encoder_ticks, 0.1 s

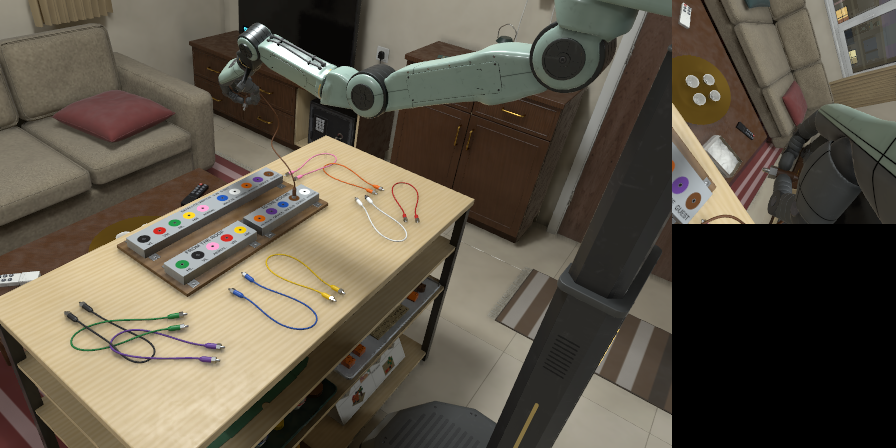R joints -5 58 42 -24 -64 -12, 909 -14 304, 2 -51 -86, 98 16 -7, 0, tips 23 41 129, 27 66 131, 8 54 75, -13 52 67. Torso joints 763. Base. Camera -179 964 931, 49 -65 -58, -76 -64 9
1987,2713,2523,1775,1323,1914,0,23,41,129,27,66,131,8,54,75,-13,52,67,763,0,0,2048

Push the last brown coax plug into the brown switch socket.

1988,2712,2518,1765,1329,1912,0,25,52,124,27,55,125,8,54,75,-13,52,67,763,0,0,2048
